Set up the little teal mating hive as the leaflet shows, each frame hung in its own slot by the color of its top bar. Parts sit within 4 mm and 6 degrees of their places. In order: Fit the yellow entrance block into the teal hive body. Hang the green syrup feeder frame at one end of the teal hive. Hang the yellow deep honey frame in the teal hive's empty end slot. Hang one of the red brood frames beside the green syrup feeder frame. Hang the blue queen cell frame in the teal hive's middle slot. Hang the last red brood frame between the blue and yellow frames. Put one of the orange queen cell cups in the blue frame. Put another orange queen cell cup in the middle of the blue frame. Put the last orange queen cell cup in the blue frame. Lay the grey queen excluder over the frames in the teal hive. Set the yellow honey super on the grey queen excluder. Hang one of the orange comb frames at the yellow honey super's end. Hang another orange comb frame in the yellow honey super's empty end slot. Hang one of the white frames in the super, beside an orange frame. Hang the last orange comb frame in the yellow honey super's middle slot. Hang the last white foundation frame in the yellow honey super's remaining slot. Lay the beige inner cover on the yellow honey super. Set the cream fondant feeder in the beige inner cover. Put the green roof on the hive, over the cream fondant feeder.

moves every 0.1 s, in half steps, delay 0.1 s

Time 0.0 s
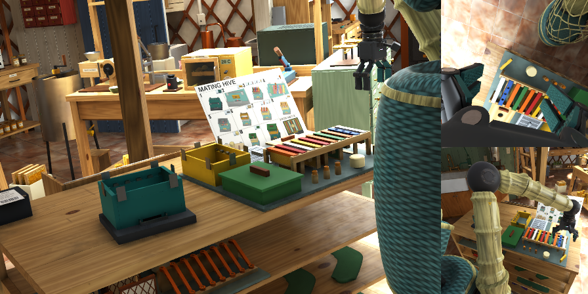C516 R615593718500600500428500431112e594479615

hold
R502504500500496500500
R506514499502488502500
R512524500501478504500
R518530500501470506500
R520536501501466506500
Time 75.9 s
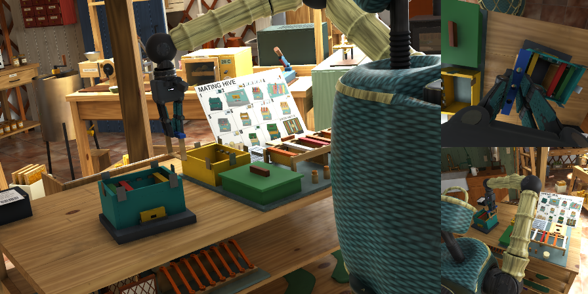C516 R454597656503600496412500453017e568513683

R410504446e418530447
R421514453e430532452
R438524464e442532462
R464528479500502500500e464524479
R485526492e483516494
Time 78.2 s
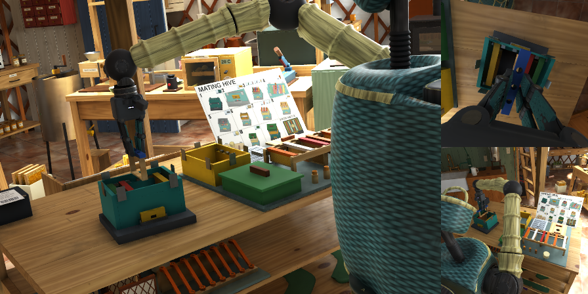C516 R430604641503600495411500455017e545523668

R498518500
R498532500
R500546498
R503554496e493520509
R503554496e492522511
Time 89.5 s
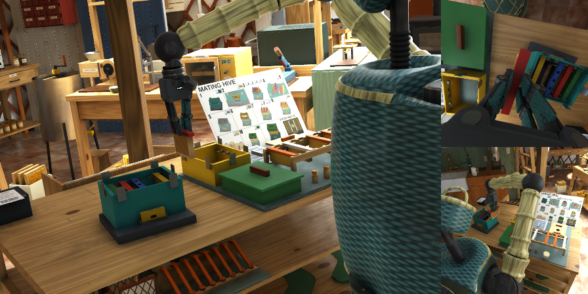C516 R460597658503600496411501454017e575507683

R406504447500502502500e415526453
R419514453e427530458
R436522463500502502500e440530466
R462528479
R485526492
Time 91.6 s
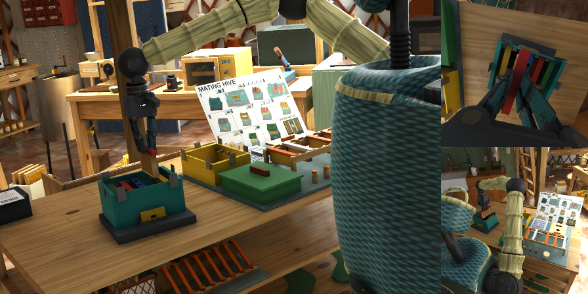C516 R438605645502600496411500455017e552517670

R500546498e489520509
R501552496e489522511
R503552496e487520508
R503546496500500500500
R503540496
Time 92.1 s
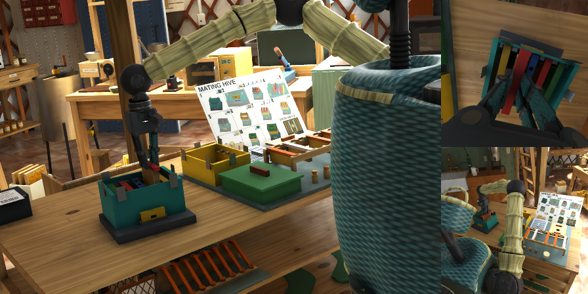C516 R438617645502600496411500455017e549521672

R500532500
R497524504
R500520502504500503500
R500520498506500503500
R500518498506500503500
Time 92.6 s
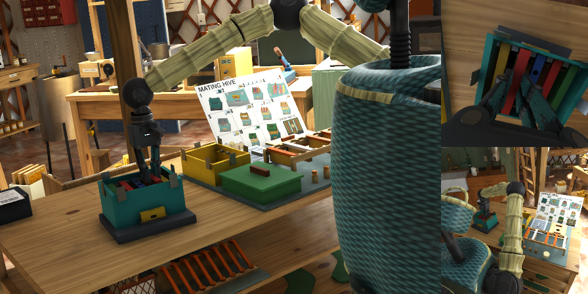C516 R438625645502600496410500455017e547524672

R500516500506500503500
R502510500
R502506498
hold
hold
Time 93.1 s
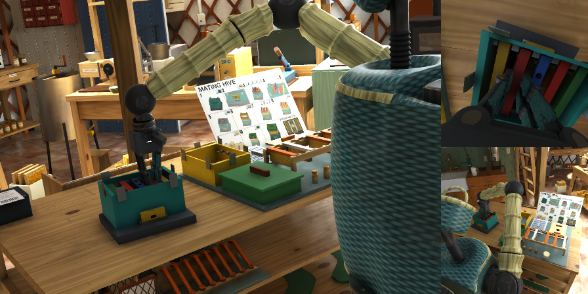C516 R438629645500600500411500455017e546523670

R500502500500502500510
R500502500500502500504
hold
hold
R502496498
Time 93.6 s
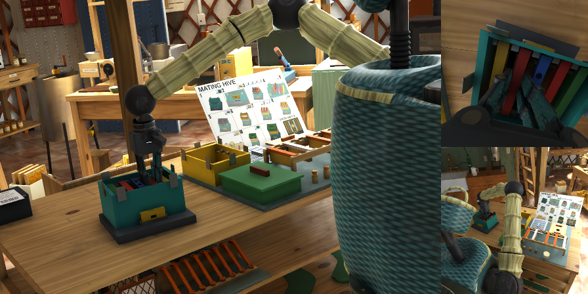C516 R438629645500600500410500456022e546523670

R500482498e505496505
R500464500e512490504
R506446503e520478501
R520436505500498500500e532468504
R551444513e552456517
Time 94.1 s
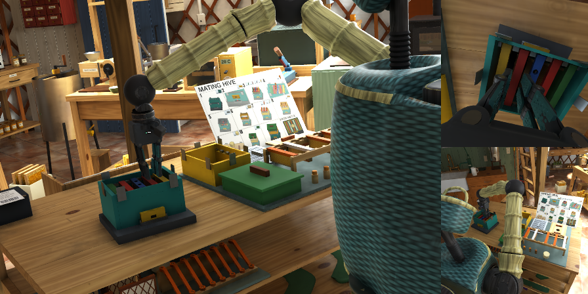C516 R439621645500600500410500456022e548521670

R582462523500498500506e572452532
R601480529500496500500e584456539
R605494530498496498500e585464541
R605502530498496498500e584470539
R603506530500496498500e584472537
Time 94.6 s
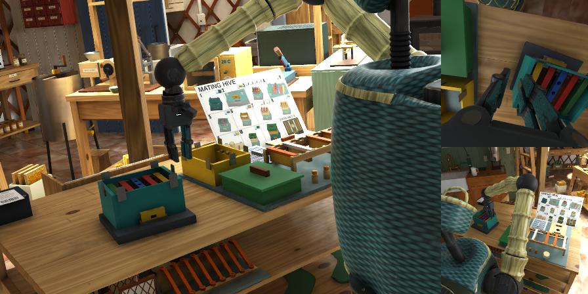C516 R463614652499600500412499453027e568509679

R605508530500496498500e584478535
R605510528e586480534
R605512528500496498500e586484534
R603512530500496498500e587488532
R605514530498496498500e587492530
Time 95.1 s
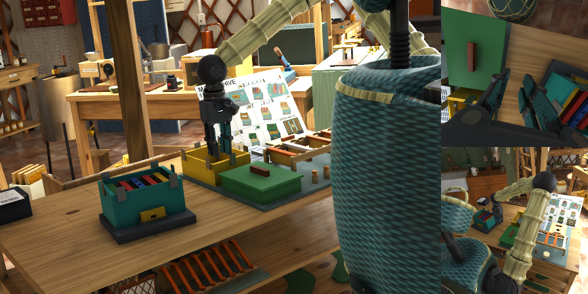C516 R491616660499600501413500450027e592502688

R605516528498496498500e589494526
R603514530500496498500e590496524
R603514530500496498500e592500522
R603514530500496498500e594504520
R603516528500496498500e596508519
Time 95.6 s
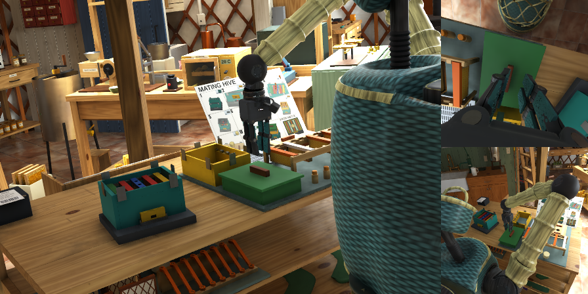C516 R519620668499600500415499447027e617501695

R603514528500496498500e599510517
R603516528500496498500e601514515
R601518529500496498500e601520511
R595524529500496498500e595526511
R578534522e573526512
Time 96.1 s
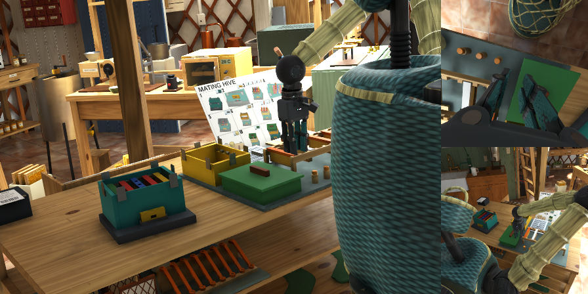C516 R547625676499600500417500444028e645505700

R558542516500498498500
R533540510
R514530504
R504516501
hold
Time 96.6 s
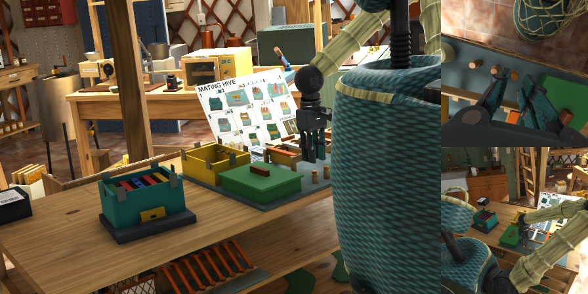C516 R558634680500600500418500442028e656510703

hold
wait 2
R498500498
hold
R498500498
hold
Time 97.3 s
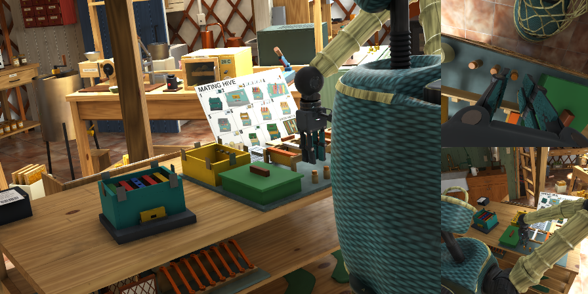C516 R558634679500600500418500443028e656510703

hold
hold
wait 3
R500518500
R500534500e478512513
R500538500e478514515
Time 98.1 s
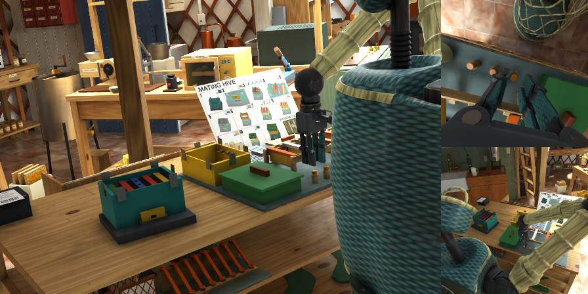C516 R558637679500600500418500443028e654510703

R500532500e480510512
R500524498e483506508
R500518500e487506506
Re494504503
hold
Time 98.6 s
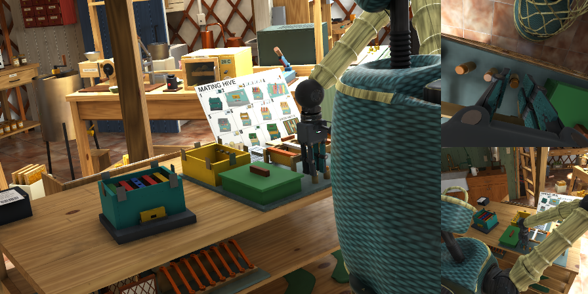C516 R558644680500600500418500443028e649512707

hold
R498500498502500500480
hold
hold
hold
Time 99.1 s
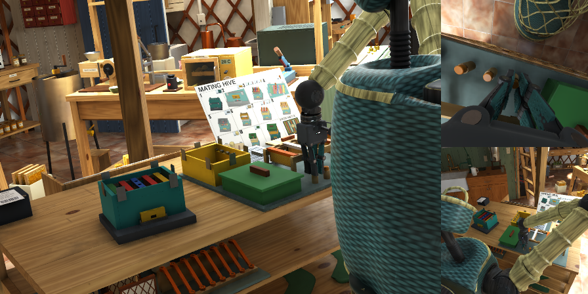C516 R558644680500600501418501443011e648512706

hold
R500500500500500500496
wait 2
R500474498
R498446498e536490485
R494420497e543484477
R484408498e534478472
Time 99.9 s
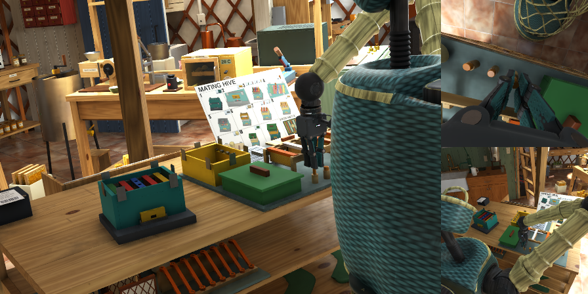C516 R558637679500600501418500443011e653511705

R457412492e497470473
R430428483498502498500e454468480
R408450480e419468485
R398470479500504500500e401474489
R394482476500504502500e394482490
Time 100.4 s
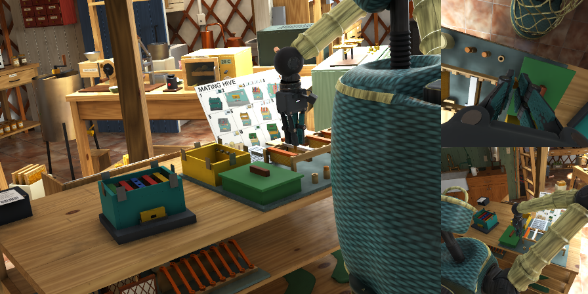C516 R542617676501600501417501444011e647503698

R392486476500504502500e395488488
R392486476500504502500e397492484
R392486476500504502500e399496483
R392486476500504502500e401500483
R392488474500504502500e404504481
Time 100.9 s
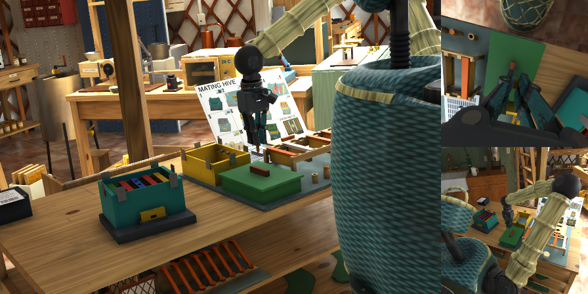C516 R513613669501600500415501447011e619499694

R391488474e406506478
R392488476500504502500e406510476
R392486476e409512474
R392488476500504502500e409516472
R392490476e409520470
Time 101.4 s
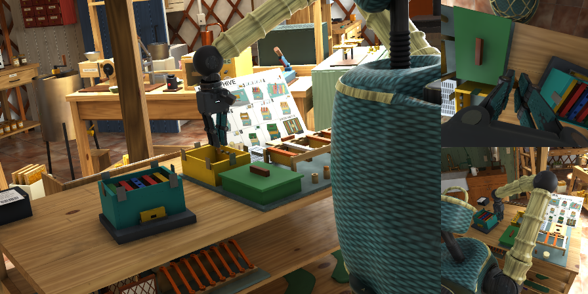C516 R484609662501600500414501450011e593501688

R392492474502504502500e411524468
R392494474502504502500e412528466
R392496474500504502500e410532464
R392498476500504502500e412534462
R390500476e413540458
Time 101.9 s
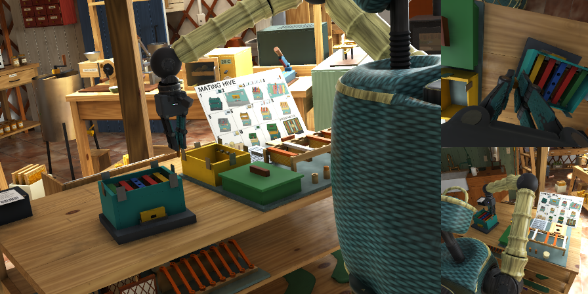C516 R455607655501600500412501453011e569508679

R392506476502502502500e411546456
R396514476502504502500e415550457
R416528479e428550464
R437540486
R465540493
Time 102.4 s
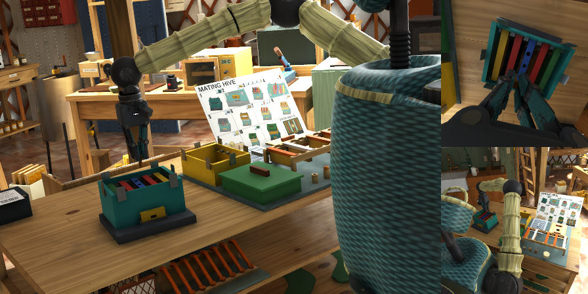C516 R430611649501600500411501455011e546521668

R484532496500502502500
R496518497
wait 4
R502500500
hold
hold
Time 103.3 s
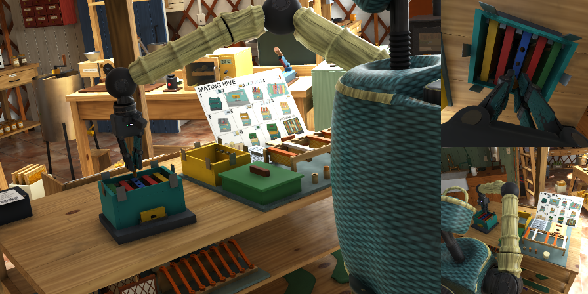C516 R426617649500600500410500456011e541526666

hold
R500500500
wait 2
R500510500
R500518500
R500520500
R500518500
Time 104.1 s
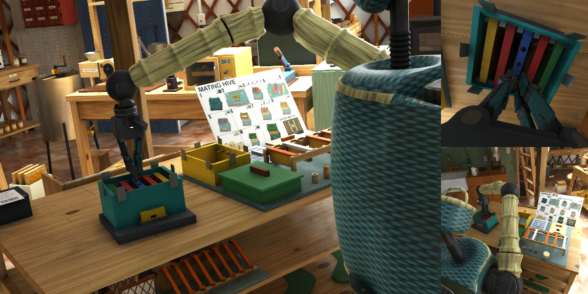C516 R426619649500600500410500456011e541526666

R500520500
R500522500e497512508
R500524500
R500520500
R500510498
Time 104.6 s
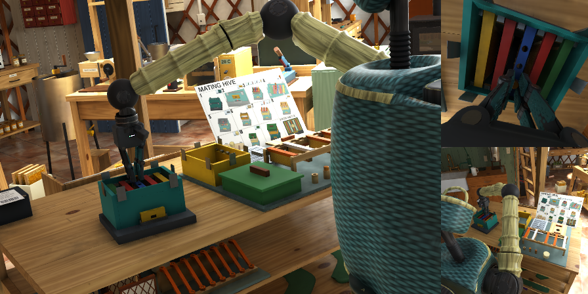C516 R426625649500600500410500456011e540529667

hold
R500502500
hold
R500502500500500500510
hold
hold
